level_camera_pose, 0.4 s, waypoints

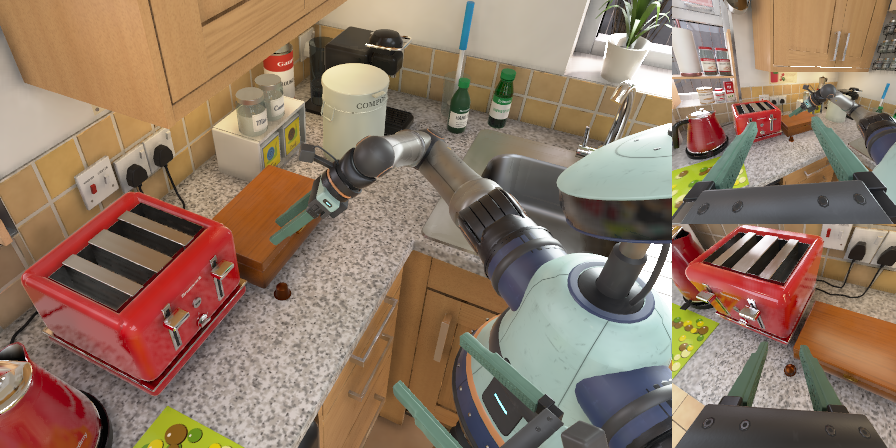R -99 662 716, -72 69 -2, 9 12 99, 46. L 109 478 305, -56 7 82, 81 -12 57, 80. Camera 853, 0 67 74, 100 -1 0
R475666429428569498509512599046 L527620326444507582581488557080

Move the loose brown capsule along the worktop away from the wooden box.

R477694428439579510517500599046
